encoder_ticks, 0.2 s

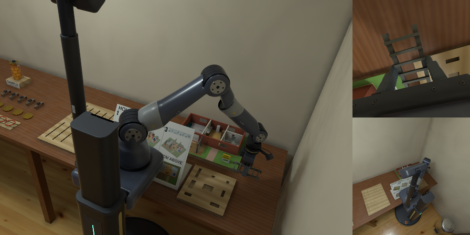R joints 58 60 72 0 48 32, 341 -449 89, 0 0 -100, -100 -1 0, 58. Torso joints 591. Base. Camera -732 -497 1062, 76 30 -57, 42 -90 8
2707,2730,2871,2048,2590,2408,58,591,0,0,2048

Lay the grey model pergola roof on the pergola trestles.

2652,2677,2956,2051,2560,2461,48,591,0,0,2048
